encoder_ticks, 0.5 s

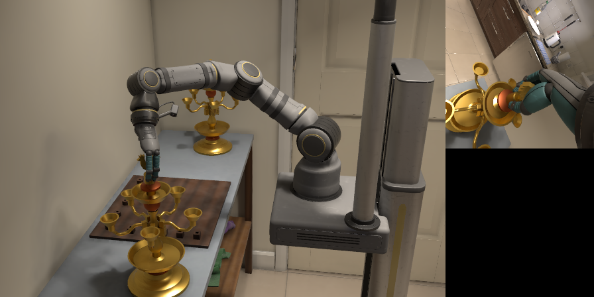R joints 15 54 83 69 -24 73 -65, 445 308 313, 11 5 -99, -40 92 0, 18, tips 12 23 104, 20 53 105, 5 55 105. Torso joints 491. Base. Camera 77 1316 857, 17 -89 -42, -98 -18 -2
2222,2658,2990,2832,1773,2882,1309,18,12,23,104,20,53,105,5,55,105,491,0,0,2048

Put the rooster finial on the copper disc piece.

2127,2668,2962,2673,1786,3011,1333,36,12,13,104,20,65,105,5,65,105,491,0,0,2048
